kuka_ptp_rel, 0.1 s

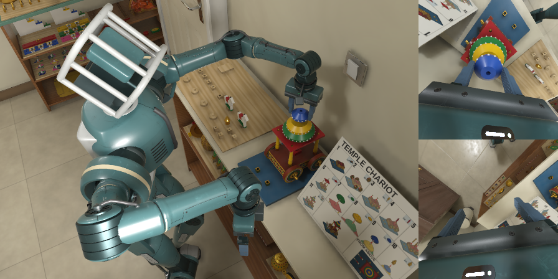R joints -22 135 28 113 -51 74 -143, 392 -277 345, 0 0 -100, 0 100 0, 110. L joints 94 31 -81 73 90 -102 105, 553 192 295, -1 0 -100, -89 45 1, 59. Torso joints 443. Base. Camera 432 -731 1238, -14 64 -76, 99 11 -9

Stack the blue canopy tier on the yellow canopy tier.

R: PTP_REL {A1 -0.05, A2 0.04, A3 0.02, A4 -0.05, A5 0.02, A6 0.00, A7 -0.01}
L: PTP_REL {A1 -0.66, A2 0.13, A3 -0.12, A4 0.25, A5 -0.36, A6 0.59, A7 0.03}
L: GRIP(48.0)
